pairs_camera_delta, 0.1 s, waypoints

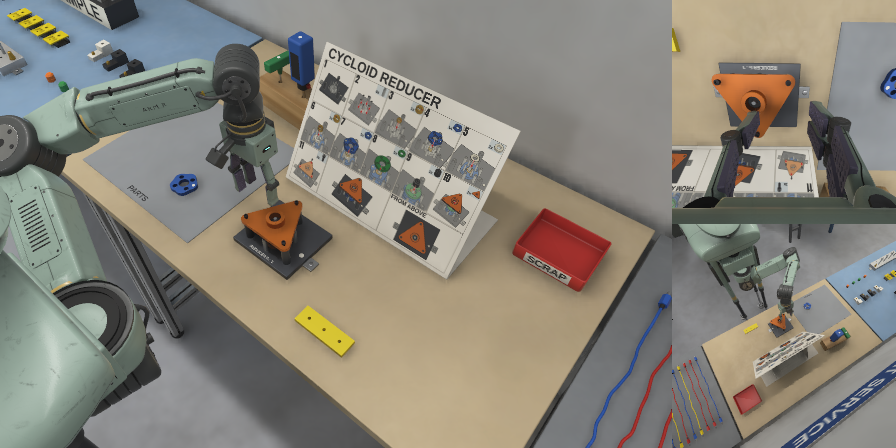R -145 -68 980, 2 64 77, -76 -49 42, 60. Base. Camera 831, -2 -64 -77

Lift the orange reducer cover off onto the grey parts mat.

position x=+1 y=+0 z=+0 rotation rx=-0.1 ry=+0.0 rz=+0.0 grip=-1 | base forward=-1 left=-9 turn_left=+0.1
